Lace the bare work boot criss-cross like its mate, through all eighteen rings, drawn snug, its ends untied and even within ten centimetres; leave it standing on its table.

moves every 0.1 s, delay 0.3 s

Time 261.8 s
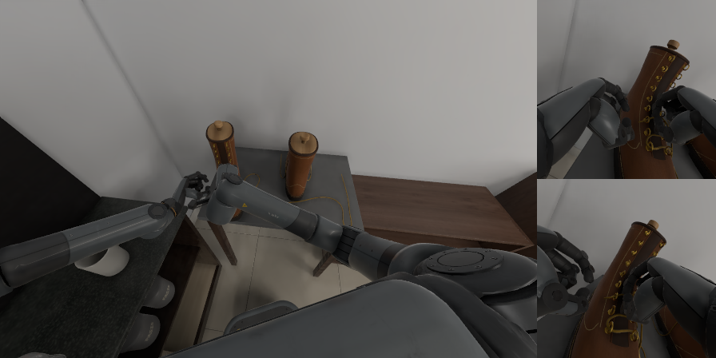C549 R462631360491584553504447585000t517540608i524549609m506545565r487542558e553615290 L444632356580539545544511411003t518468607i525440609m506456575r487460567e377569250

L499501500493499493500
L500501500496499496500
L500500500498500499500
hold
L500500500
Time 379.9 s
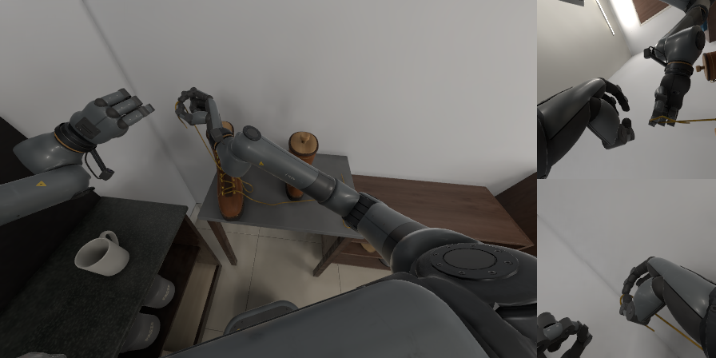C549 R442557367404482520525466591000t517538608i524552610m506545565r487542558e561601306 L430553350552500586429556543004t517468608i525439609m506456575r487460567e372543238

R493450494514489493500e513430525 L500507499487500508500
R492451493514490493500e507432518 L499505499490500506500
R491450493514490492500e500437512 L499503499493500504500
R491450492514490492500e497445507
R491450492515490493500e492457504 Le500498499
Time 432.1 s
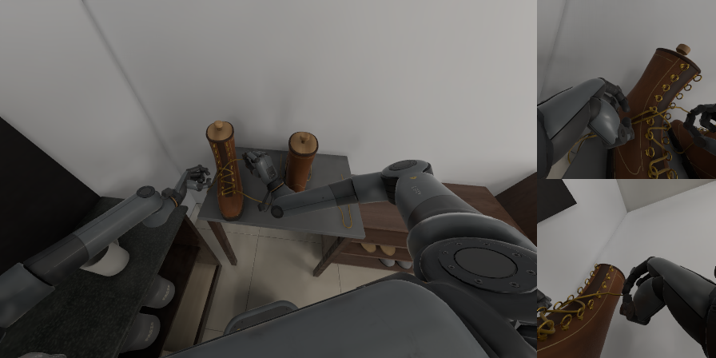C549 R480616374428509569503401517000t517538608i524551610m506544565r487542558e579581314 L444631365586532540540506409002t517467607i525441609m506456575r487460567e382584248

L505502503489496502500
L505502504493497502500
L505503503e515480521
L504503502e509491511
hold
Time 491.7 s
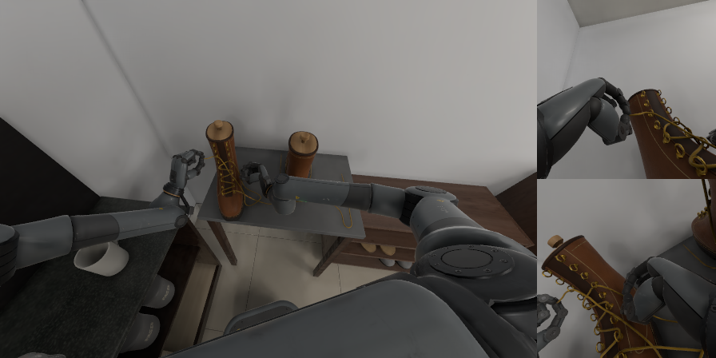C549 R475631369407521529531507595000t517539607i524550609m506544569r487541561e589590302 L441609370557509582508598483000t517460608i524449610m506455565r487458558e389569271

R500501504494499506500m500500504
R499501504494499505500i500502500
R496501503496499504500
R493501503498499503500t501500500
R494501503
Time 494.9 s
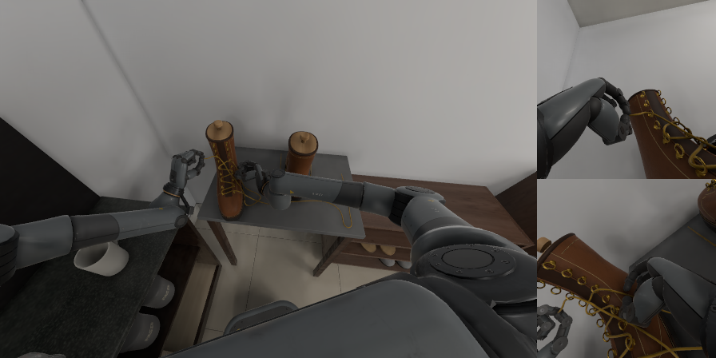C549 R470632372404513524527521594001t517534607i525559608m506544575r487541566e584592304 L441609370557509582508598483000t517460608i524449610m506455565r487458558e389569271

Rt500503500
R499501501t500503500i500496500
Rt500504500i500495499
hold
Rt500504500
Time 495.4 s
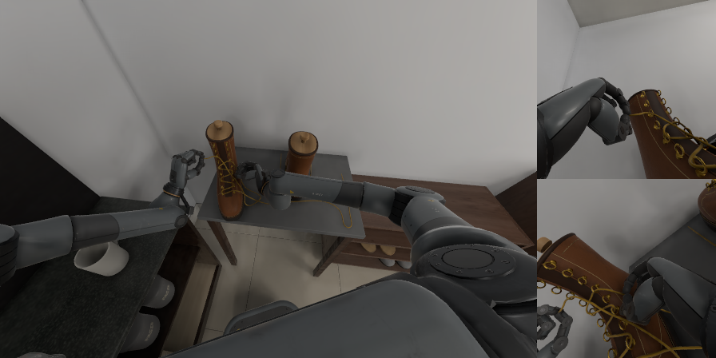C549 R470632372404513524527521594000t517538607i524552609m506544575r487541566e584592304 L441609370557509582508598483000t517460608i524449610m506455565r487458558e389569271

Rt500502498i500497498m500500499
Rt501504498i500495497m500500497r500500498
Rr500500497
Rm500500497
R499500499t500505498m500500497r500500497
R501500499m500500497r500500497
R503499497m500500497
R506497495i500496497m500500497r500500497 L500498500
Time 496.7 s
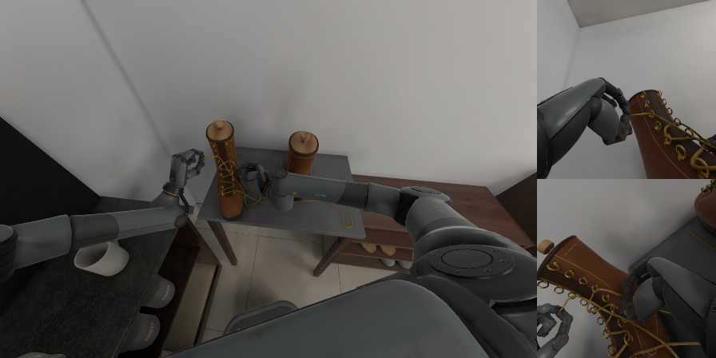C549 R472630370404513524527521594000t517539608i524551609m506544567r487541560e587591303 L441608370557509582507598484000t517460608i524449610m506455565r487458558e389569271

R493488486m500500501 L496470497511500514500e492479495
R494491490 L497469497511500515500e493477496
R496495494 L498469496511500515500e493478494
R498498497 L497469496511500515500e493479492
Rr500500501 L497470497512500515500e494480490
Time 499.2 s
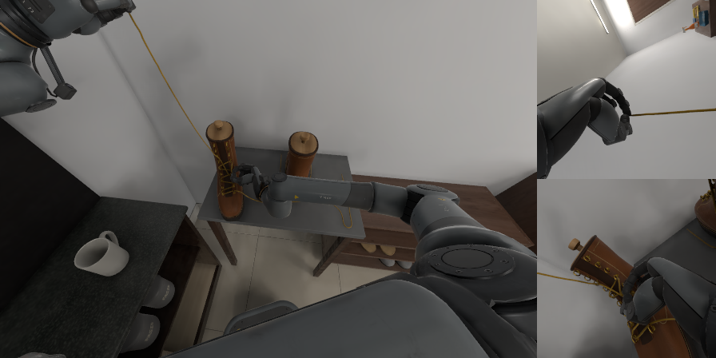C549 R469623360404513524527521594000t517539608i524551609m506544568r487541561e589589303 L438508361551502586425549544000t517460608i524449610m506455565r487458558e380519245

L500497500
L500499500
hold
hold
hold
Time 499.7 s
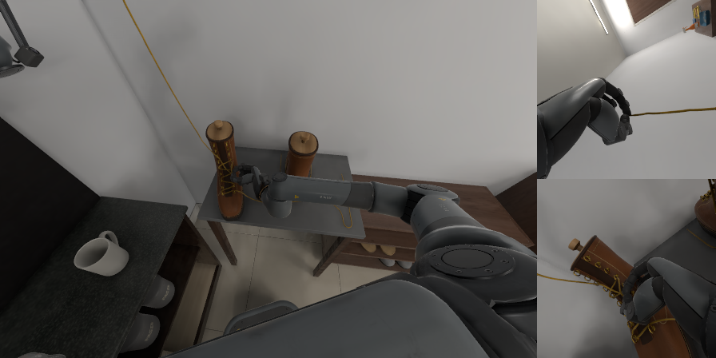C549 R469623360404513524527521594000t517539608i524551609m506544568r487541561e589589303 L438497360551503586424547544000t517460608i524449610m506455565r487458558e381516245

hold
L500499500
L500497500
L501496500500500501500
L501496500
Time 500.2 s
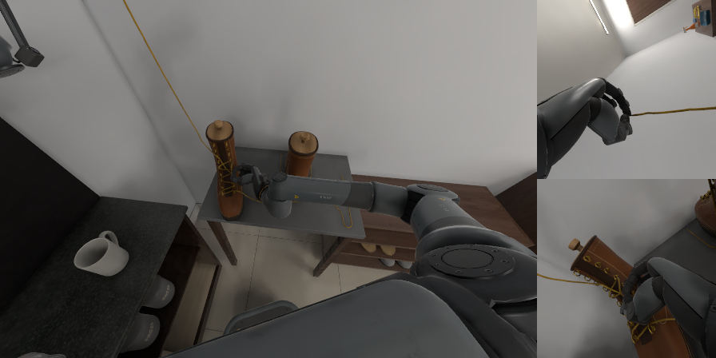C549 R469623360404513524527521594000t517539608i524551609m506544568r487541561e589588303 L438497360551503586424547544000t517460608i524449610m506455565r487458558e381516245

L500496500
L500496499
L500496499
L500496500
L501496500
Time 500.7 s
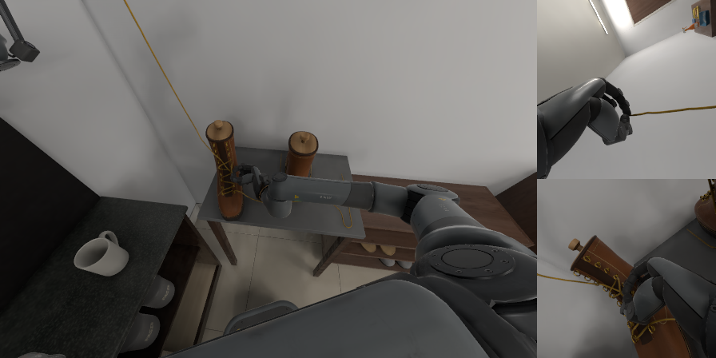C549 R469623360404513524527521594000t517539608i524551609m506544568r487541561e589589303 L438495360551503586423547544000t517460608i524449610m506455565r487458558e381516245

L501497500
L500497500
L500496500
L500496500
L500496500
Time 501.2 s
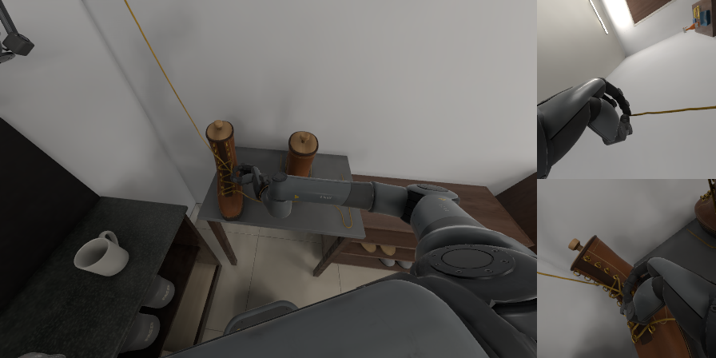C549 R469623360404513524527521594000t517539608i524551609m506544568r487541561e589589303 L438493360551503586423547544000t517460608i524449610m506455565r487458558e381515245

L500496500
L500496499
L500496499
L500496500
L500500500
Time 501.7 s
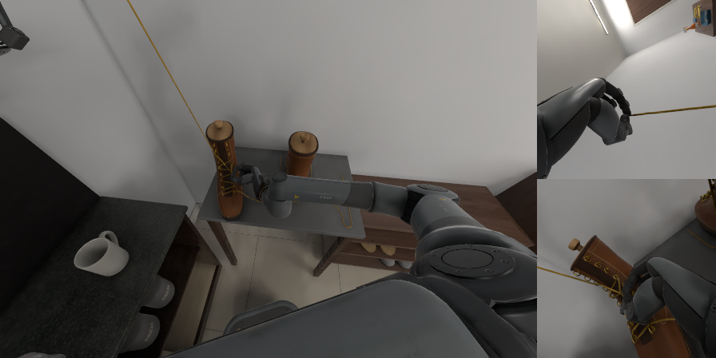C549 R469623360404513524527521594000t517539608i524551609m506544568r487541561e589589303 L438491360551503586423547544000t517460608i524449610m506455565r487458558e382515246

hold
hold
hold
hold
hold
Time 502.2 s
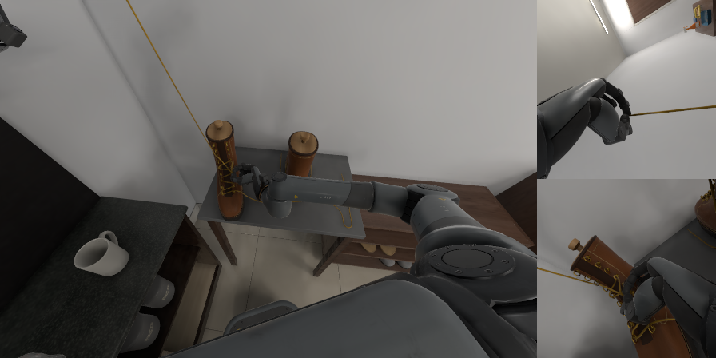C549 R469623360404513524527521594000t517539608i524551609m506544568r487541561e589589303 L438491360551503586423547544000t517460608i524449610m506455565r487458558e382515245

hold
R499498499502502498500 L501496499499501501500
R498496499504504497500 L501492499
R496494499507506494500 L501491500
R494492498509508492500 L501491499
R493491498511510491500 L501494499499500500500
R492491498512510490500
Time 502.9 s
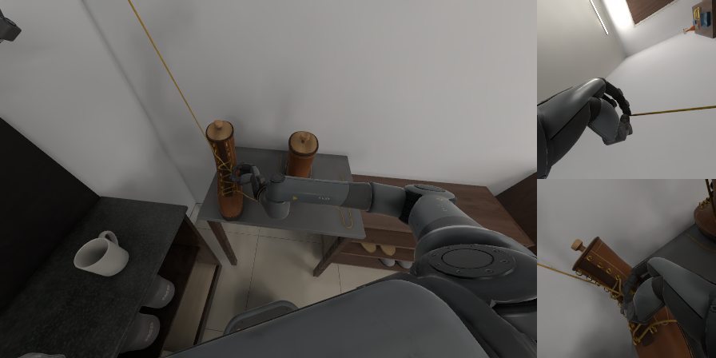C549 R468622360405515529531516594000t517540607i524550609m506544568r487541561e588589303 L438489360552504585423546544000t517460608i524449610m506455565r487458558e382514246

R492490498512510490500 L500498500
R491491500511511490500 L500495500
R491491503511510491500t501503499i500496498r500500499 L500488500
R491491505510509491500i500496497m500500499 L500482500500500501500
R491491507510509492500r500501498 L501481499
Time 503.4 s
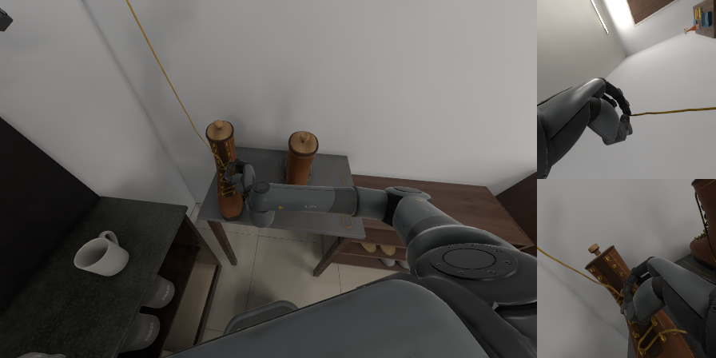C549 R465617360416525549548489587000t517540607i524550609m506544568r487541561e580593305 L438486360552505585423547544000t517460608i524449610m506455565r487458558e383513246

R491492509510508492500 L501484499
R491493509509507493500t501501499i500500498m500500501r500500501 L500490499
R492494507507507494500t500496500i500505499m500500505r500499504e481499506
R494495505505505495500t500493501i501509500m500500506r500499506
R497497503503503497500t500493501i501509501m500500506r500499505 L500500500
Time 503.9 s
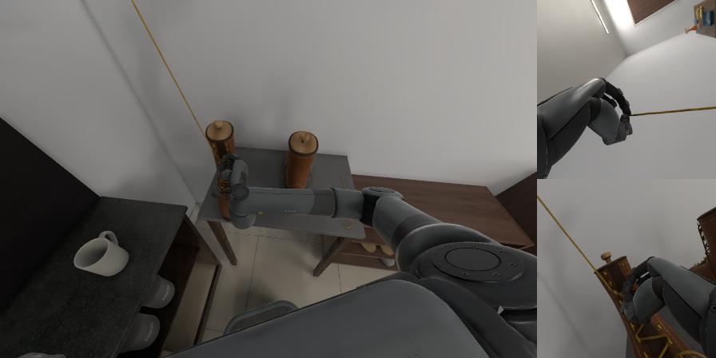C549 R460613365430527566557465574000t517540607i524550609m506544567r487542560e568597308 L438478360552506585423546544000t517460608i524449610m506455565r487458558e384511248

R501498498 L501499500
R505498494i500502500r500500502 L501497500
R509497489r500500501 L501491500
R513496484 L500486500500500501500
R519497482 L500483499
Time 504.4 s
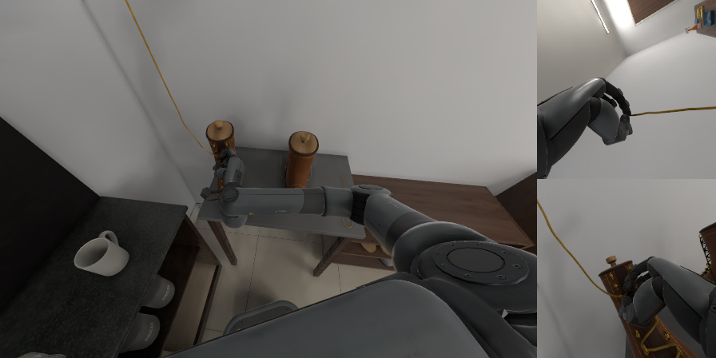C549 R459611366436527572559457568002t517533608i525560609m506544575r487540566e562597309 L438477360552506585423546544000t517460608i524449610m506455565r487458558e385511248

R523498483 L501482499
R520497487e519496497 L501486500499500500500e506492503
R515498491e513495498 L500492500
R508499495 L500497500500500500500
hold
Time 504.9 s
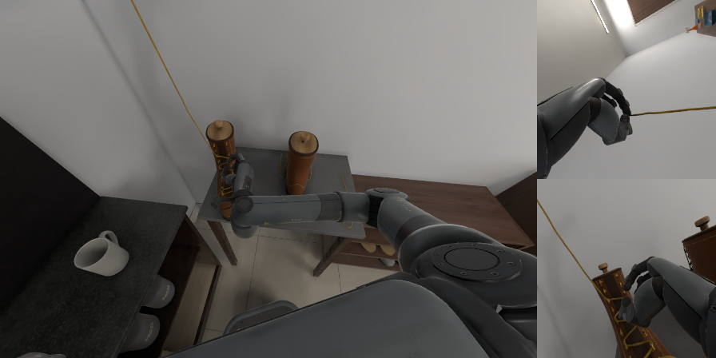C549 R468610357436527572559457569003t517532608i525560609m506544575r487540567e571597307 L438470360552506585423546544000t517460608i524449610m506455565r487458558e387509250

hold
hold
R501500500
hold
hold
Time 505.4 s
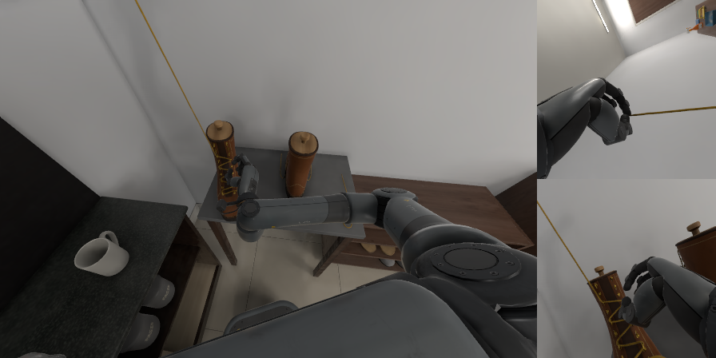C549 R471609355436527572559457568003t517532608i525560609m506544575r487540567e575596306 L438469360552507585423546544000t517460608i524449610m506455565r487458558e388507250

hold
R498497500500499501500 L496507499
R497494501501498503500 L491516499500500501500
R494490502501495506500 L485529498499500502500
R491486503501493507500 L480539498498500502500
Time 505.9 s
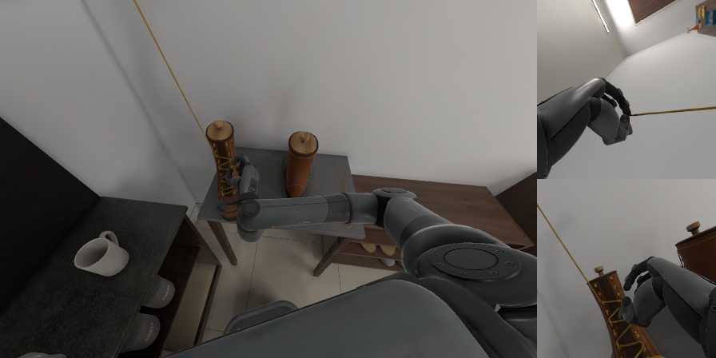C549 R471609355436527572559457569003t517532608i525560609m506544575r487540567e575596306 L438469360552507585423546544000t517460608i524449610m506455565r487458558e388507250

R490484504501493508500 L478545498498501502500
R490483504501492509500 L479548498498501503500e491512491
R490483504501492509500 L487549500498500503500e493510492
R491482504501492509500 L496549502498500503500e494510496
R491482504501492509500 L505551504498501503500e496509500
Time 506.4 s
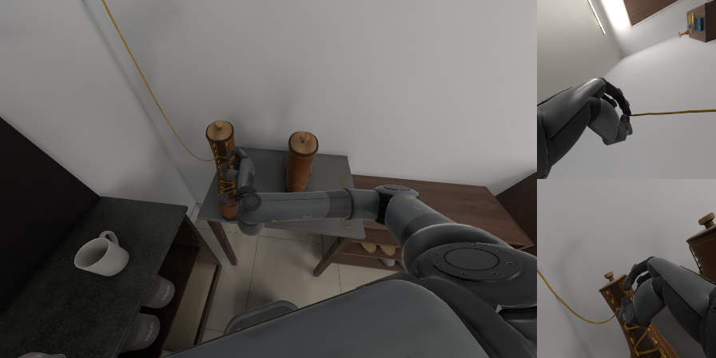C549 R467602357426517565557463574003t517532608i525560609m506544575r487540567e575594307 L429488359552510585421544543000t517460608i524449610m506455565r487458558e383513246

R490483504501492508500 L511552506498501503500
R490483505501492508500 L513552508498500503500
R490483505501492508500 L513552508498500503500
R489483504501492508500 L513548506
R489483503501492507500e497493506 L513543505499500502500e500507509
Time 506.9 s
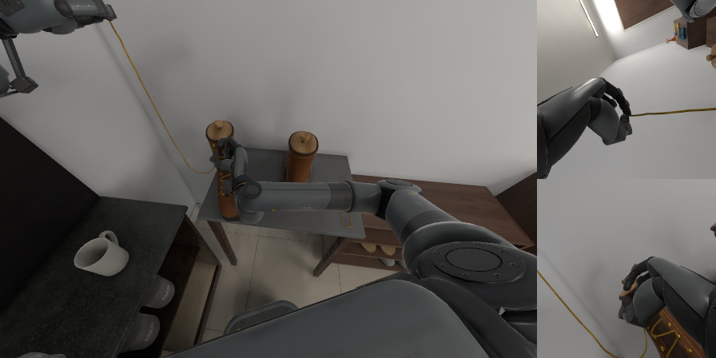C549 R460592359415502553550470581003t517532608i525560609m506544575r487540567e575591309 L429516361552516584419541542000t516460608i524449610m506455565r487458558e380518245

R490483504501492507500 L512536505
R490483504500492507500 L511528504
R490484503500493507500 L510524504
R491485503501494506500 L508519503
R493489503501495504500 L506514502
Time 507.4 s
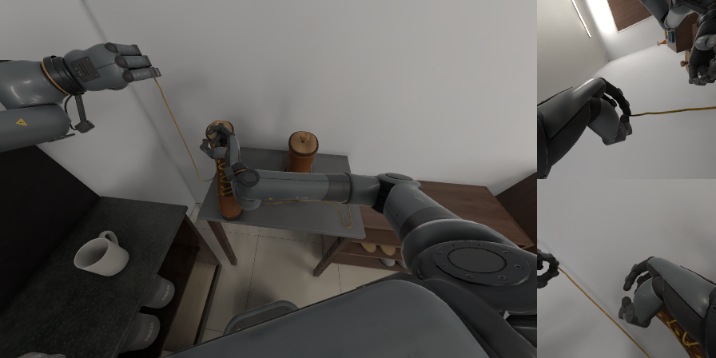C549 R454582361409488540542476588003t517532608i525560609m506544575r487540567e574589311 L436540364551519584418539541000t516460608i524449610m506455565r487458558e379524249

R496493502500496503500 L504509501
R499497500 L502504501
L501501500
hold
R500500500
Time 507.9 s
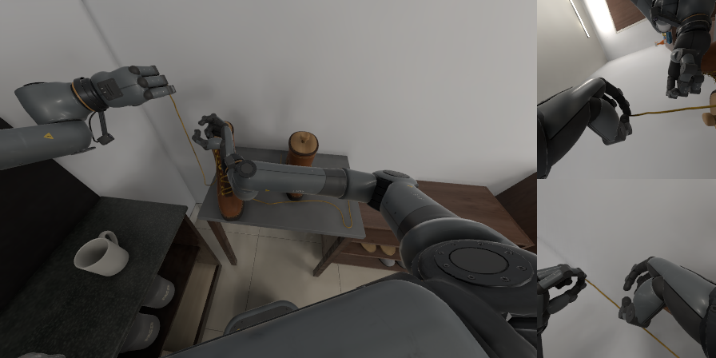C549 R450576362407480531535478591003t517532608i525560609m506544575r487540567e572588313 L440548366551519584418539541000t516460608i524449610m506455565r487458558e379527253

hold
hold
hold
hold
hold
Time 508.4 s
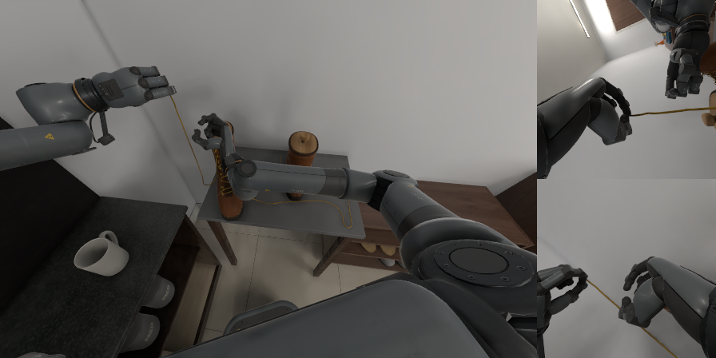C549 R450576362407480531535478591003t517532608i525560609m506544575r487540567e572588313 L440548366551519584418539541000t516460608i524449610m506455565r487458558e379527253

hold
hold
hold
hold
hold
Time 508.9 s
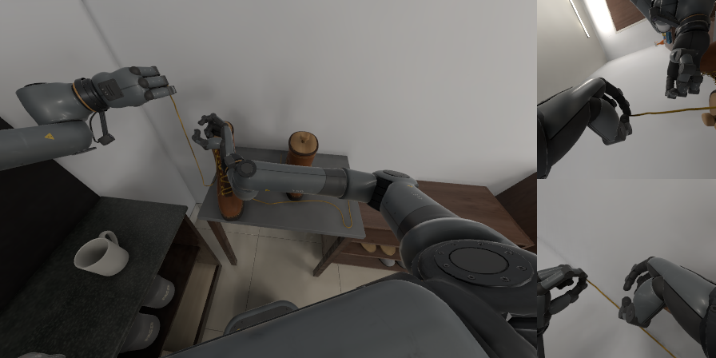C549 R450576362407480531535478591003t517532608i525560609m506544575r487540567e572588313 L440548366551519584418539541000t516460608i524449610m506455565r487458558e379527253

hold
hold
hold
hold
hold
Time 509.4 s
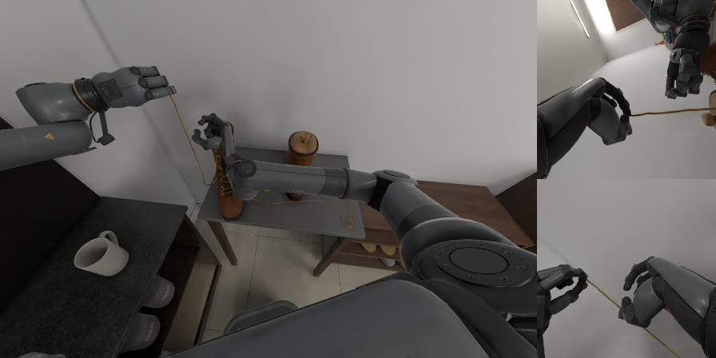C549 R450576362407480531535478591003t517532608i525560609m506544575r487540567e572588313 L440548366551519584418539541000t516460608i524449610m506455565r487458558e379527253

hold
R495499501
R489497503
R483496505
R479495507
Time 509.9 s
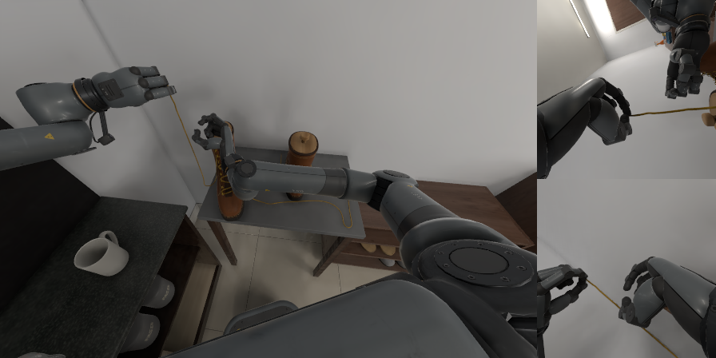C549 R450576362407480531535478591003t517532608i525560609m506544575r487540567e572588313 L440548366551519584418539541000t516460608i524449610m506455565r487458558e379527253

R480495507
R484496505
R489497503
R493498502
hold
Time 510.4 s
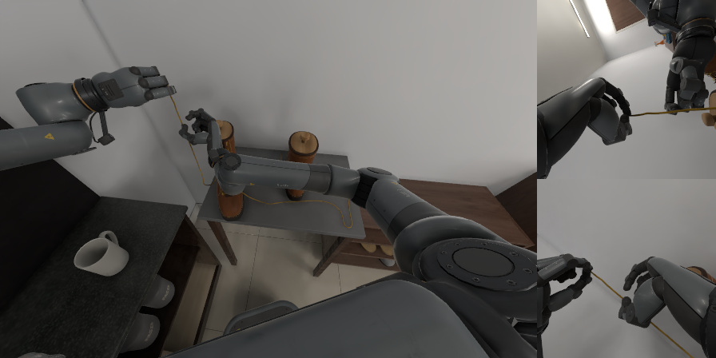C549 R441574366407480531535478591003t517532608i525560609m506544575r487540567e563588315 L440548366551519584418539541000t516460608i524449610m506455565r487458558e379527253

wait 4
Rt500503500i500497500
Rt500505500i500495500
Rt500505500
Rt500504500i500495500
Rt500503500i500495500
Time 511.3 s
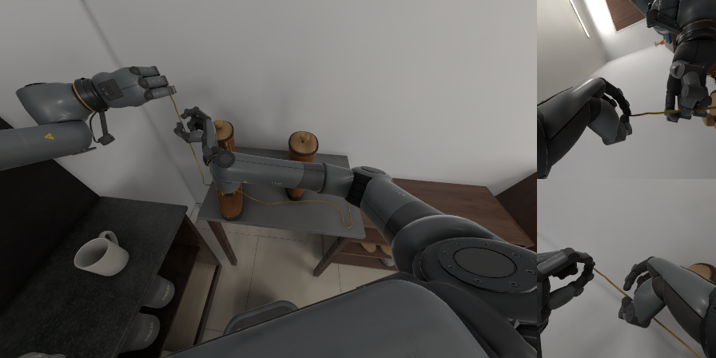C549 R438573367407480531535478591002t517533608i525560609m506544575r487540567e559588316 L440548366551519584418539541000t516460608i524449610m506455565r487458558e379527253

Rt500503500i500495500
Rt500504499i500495499
Rt500505499i500494498
Rt500503499i500498499
Rt501503498i500496498m500500499r500500499
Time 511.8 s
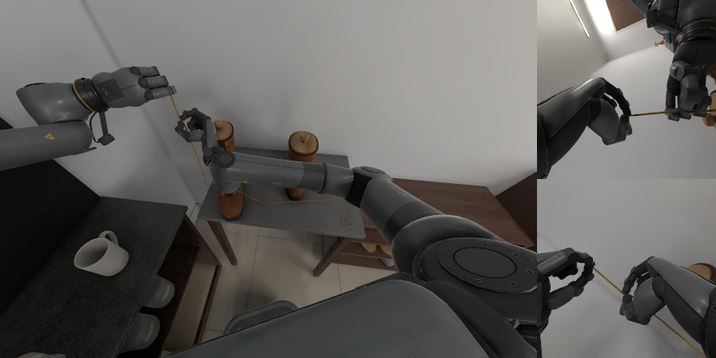C549 R438573367407480531535478591000t517538608i524553610m506544575r487540567e559588316 L440548366551519584418539541000t516460608i524449610m506455565r487458558e379527253

Rt501506497i500494497m500500497r500500497
hold
Rm500500497r500500497
R500499500m500500497r500500497
R500498500i500496497m500500497r500500497
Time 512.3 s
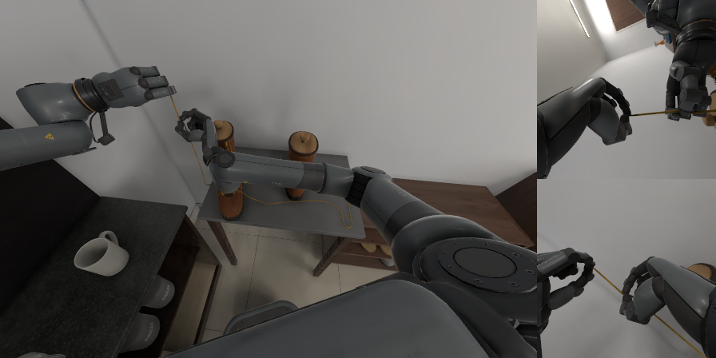C549 R438573367407480531535478591000t517538609i524552610m506544574r487540566e559588316 L440548366551519584418539541000t516460608i524449610m506455565r487458558e379527253

R500497500m500500497r500500497
R500497499m500500497r500500497
Rm500500497r500501498
Rm500500497r500501498
Rm500501498r500501499
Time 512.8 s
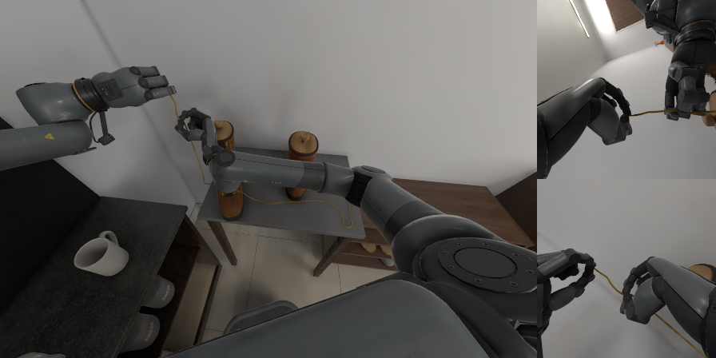C549 R438572367407480531535479591000t518540608i524550609m506544569r487540561e559587316 L440548366551519584418539541000t516460608i524449610m506455565r487458558e379527253

Rr500501499
hold
hold
R500499500 L498501496502500499500
R500498500 L495502492505500497500
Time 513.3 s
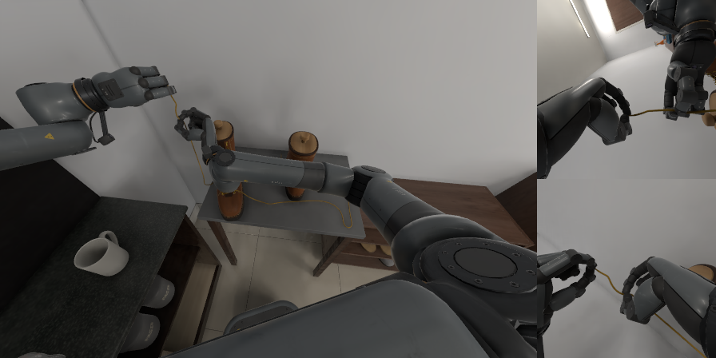C549 R438572366407480531535478591000t518540608i524550609m506545565r487542558e559587316 L440548366551519584418539541000t516460608i524449610m506455565r487458558e379527253

R500497500 L492503487509500495500t501499499i500501498m500501502r500500502
R500496500 L491504484511500493500t501504500i500495499m500500506r500501505
R500495500e500495503 L492504486509500494500t501508500i501491499r500501505
R500496500 L495502490507500496500t501508500i501491500m500500506r500500506e498502495
R501497500 L497501494m500500505r500501505
